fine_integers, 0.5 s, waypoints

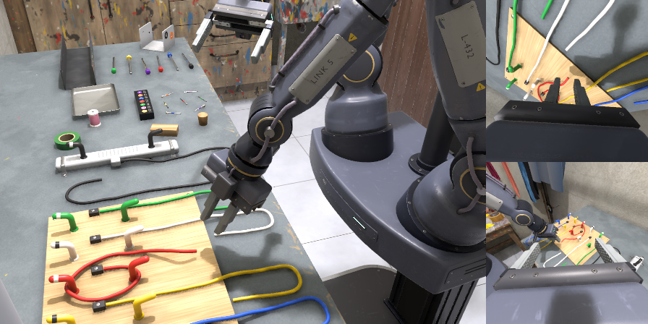R 353 -204 311, 62 66 -41, 74 -67 4, 110. L 452 2 83, 41 -11 -91, -44 85 -30, 26. Camera 624 584 639, -30 -76 -58, -93 36 0
35323,-20384,31122,-21334,-9705,-13976,11000,45235,245,8314,-7188,26552,-3089,2626

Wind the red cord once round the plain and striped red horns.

35271,-20349,31137,-21343,-9714,-13985,11000,40468,1437,17030,-11821,25207,-3965,6026
